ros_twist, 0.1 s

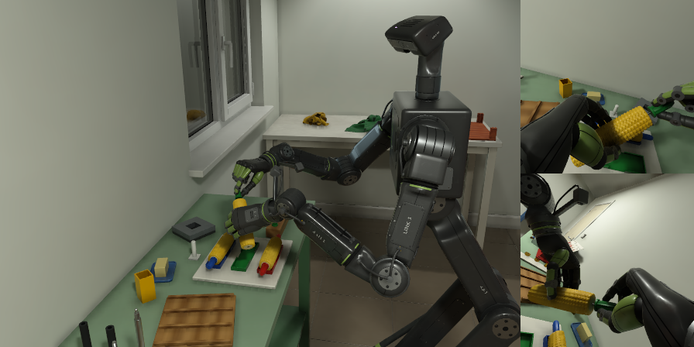R 551 61 221, 43 56 -71, 29 66 70, 3, tips 16 35 124, 16 61 125, 6 45 63, -10 43 56, -22 42 51. L 523 144 162, 26 -72 -64, -94 -35 0, 37, tips 15 -19 124, 20 -72 125, 4 -72 125, -12 -72 121, -27 -69 109. Base. Camera 231 1324 743, 19 -92 -34, -98 -19 -3

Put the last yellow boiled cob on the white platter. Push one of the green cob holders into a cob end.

right_twist: {linear: {x: -0.004, y: -0.014, z: 0.020}, angular: {x: 0.00, y: 0.00, z: 0.00}}
right_gripper: {position: 0.000}
right_thumb: {thumb_x: -0.011, thumb_y: -0.081, thumb_z: 0.025}
right_index: {index_x: -0.007, index_y: 0.080, index_z: 0.025}
right_middle: {middle_x: 0.000, middle_y: 0.000, middle_z: 0.000}
right_ring: {ring_x: 0.000, ring_y: 0.000, ring_z: 0.000}
right_little: {little_x: 0.000, little_y: 0.000, little_z: 0.000}
left_twist: {linear: {x: 0.000, y: 0.000, z: 0.000}, angular: {x: 0.00, y: 0.00, z: 0.00}}
left_gripper: {position: 0.023}
left_thumb: {thumb_x: 0.000, thumb_y: 0.000, thumb_z: 0.000}
left_index: {index_x: 0.000, index_y: 0.000, index_z: 0.000}
left_middle: {middle_x: 0.000, middle_y: 0.000, middle_z: 0.000}
left_ring: {ring_x: 0.000, ring_y: 0.000, ring_z: 0.000}
left_little: {little_x: 0.000, little_y: 0.000, little_z: 0.000}
cmd_vel: {linear: {x: 0.000, y: 0.000}, angular: {z: 0.00}}
